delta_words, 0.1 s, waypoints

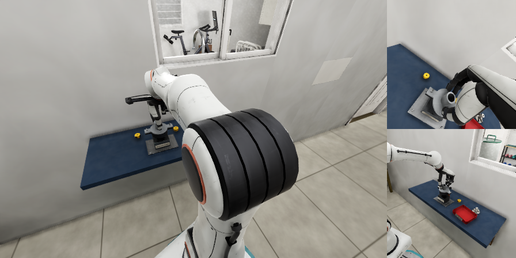R -180 456 605, 1 100 1, -37 0 93, 49, tips 21 31 177, 34 102 178, 9 102 178, -14 57 94, -30 56 85. Base. Camera 613, 0 64 77, 100 0 0

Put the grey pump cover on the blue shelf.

R right 1 near 1 ccw 1 close 19t500512500i500489500m500489500r500500499l500500499 B500500500
